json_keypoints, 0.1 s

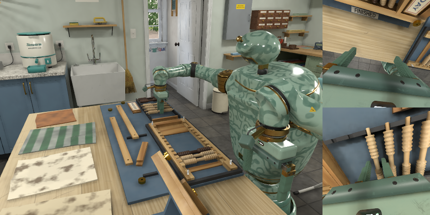R 404 -433 913, 0 0 -100, 0 -100 0, 30. L 415 378 1040, 0 0 -100, 0 -100 0, 110. Base. Camera 803 748 1420, -30 -88 -37, -94 33 -1
{"right": {"points": [403.5, -432.6, 1032.9, 403.8, -407.7, 912.9, 403.7, -458.1, 913.0]}, "left": {"points": [414.9, 378.4, 1160.0, 414.5, 312.8, 1040.3, 414.8, 442.8, 1039.7]}, "base": [0.0, 0.0, 0.000]}

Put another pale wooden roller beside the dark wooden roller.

{"right": {"points": [404.0, -432.6, 1032.5, 404.2, -422.7, 912.4, 404.2, -443.1, 912.5]}, "left": {"points": [415.1, 378.7, 1159.8, 414.6, 313.1, 1040.1, 414.9, 443.1, 1039.5]}, "base": [0.0, -0.1, 0.000]}
